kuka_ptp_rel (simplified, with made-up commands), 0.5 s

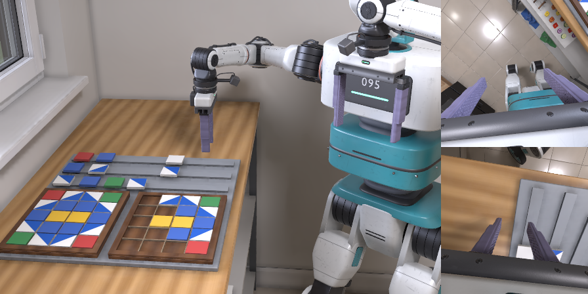R joints 111 119 -103 130 86 -101 -114, 222 -480 60, 0 0 -100, 81 59 0, 57. L joints 129 29 -86 113 -49 97 -92, 294 79 283, 0 0 -100, 0 -100 0, 128. Torso joints 351. Base. Camera 1379 681 787, -66 -63 -41, -68 73 -2

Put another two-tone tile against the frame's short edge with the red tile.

R: PTP_REL {A1 0.00, A2 0.14, A3 0.07, A4 0.08, A5 0.00, A6 -0.03, A7 -0.05}
L: PTP_REL {A1 0.07, A2 0.01, A3 0.05, A4 0.09, A5 0.06, A6 -0.02, A7 0.09}
SET_base({forward 18.9, left 0.0, turn_left 0.00})
